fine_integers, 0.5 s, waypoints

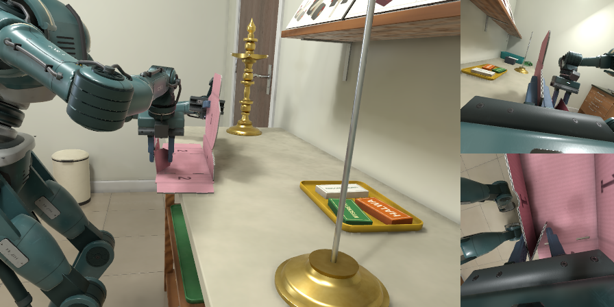R 355 -100 839, 0 25 -97, 100 -2 0, 36. L 501 41 962, -2 -99 17, -99 3 10, 2. Base. Camera 337 -1023 1096, 21 94 -25, 98 -20 6
35462,-10011,83869,-21053,-20633,-2708,3599,50129,4140,96175,11150,-10254,11931,238,0,0,0

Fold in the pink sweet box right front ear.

35488,-10171,83742,-20998,-20568,-2680,3297,50128,3825,94814,11511,-10224,11777,0,-10,-4,0
